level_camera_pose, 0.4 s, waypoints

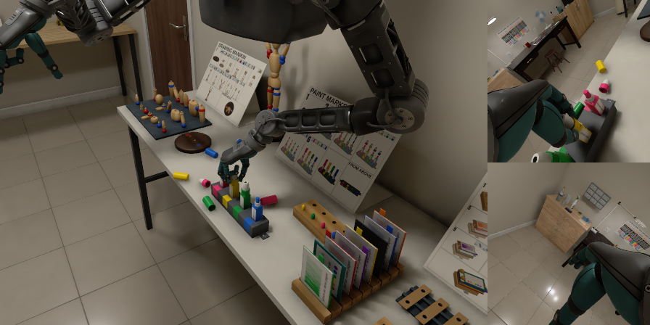R -443 283 742, 0 100 0, -74 0 -67, 96, tips 15 -12 123, 23 106 124, 6 106 125, -10 40 66. L -23 676 954, 0 100 -1, 100 0 4, 18, tips 15 -29 124, 24 -62 125, 6 -63 126, -10 -40 62. Base. Camera 1585, 1 54 84, 100 -1 0
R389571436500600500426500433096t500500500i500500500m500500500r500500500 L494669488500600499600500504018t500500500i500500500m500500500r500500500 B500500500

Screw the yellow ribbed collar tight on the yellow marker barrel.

Ri499500500m499500500 L494669488500600500576500435003t501480494i498510497m500511496r500499495
